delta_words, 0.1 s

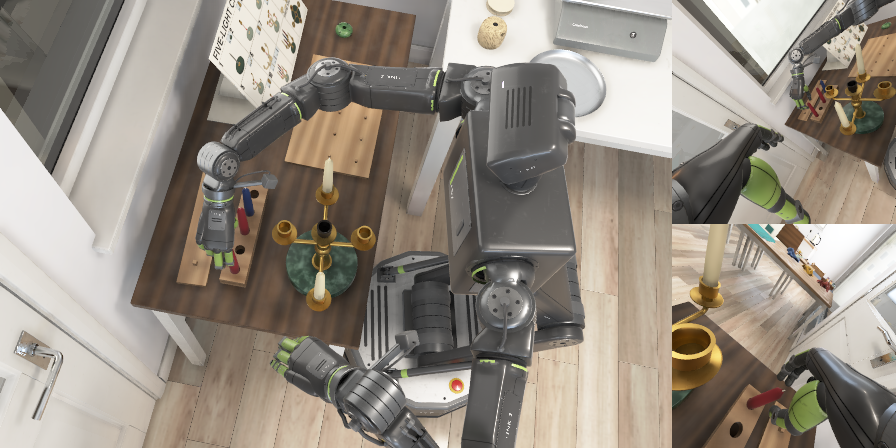R -169 1294 512, 0 100 0, -8 0 -100, 36, tips 15 21 124, 23 73 125, 6 72 125, -10 40 66, -21 39 59. L 22 1049 208, 0 100 0, 76 0 -65, 96, tips 15 12 123, 21 -106 124, 4 -106 125, -13 -107 122, -28 -104 102. Base. Camera 1448, 4 91 41, 100 -5 0

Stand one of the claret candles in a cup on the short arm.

R down 22 tipaway 0t500500500i500501500m500500500r500500500l500500500 L right 0 B500500500
